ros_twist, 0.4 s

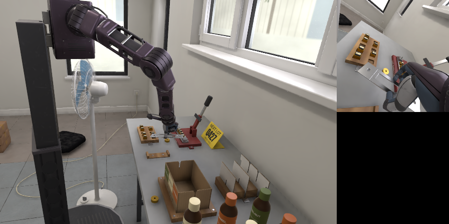R 416 -208 75, 0 0 -100, 69 73 0, 18, tips 14 18 91, 14 59 92, 5 38 54, -8 34 49, -18 34 44. Base. Camera -94 -1102 612, 46 81 -37, 88 -47 6

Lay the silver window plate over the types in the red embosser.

twist: {linear: {x: 0.159, y: 0.086, z: 0.000}, angular: {x: 0.00, y: -0.01, z: -1.27}}
gripper: {position: 0.003}
thumb: {thumb_x: 0.000, thumb_y: 0.000, thumb_z: 0.000}
index: {index_x: 0.000, index_y: 0.000, index_z: 0.000}
middle: {middle_x: 0.000, middle_y: 0.000, middle_z: 0.000}
ring: {ring_x: 0.000, ring_y: 0.001, ring_z: -0.002}
little: {little_x: 0.000, little_y: 0.000, little_z: 0.000}
cmd_vel: {linear: {x: 0.000, y: 0.000}, angular: {z: 0.000}}
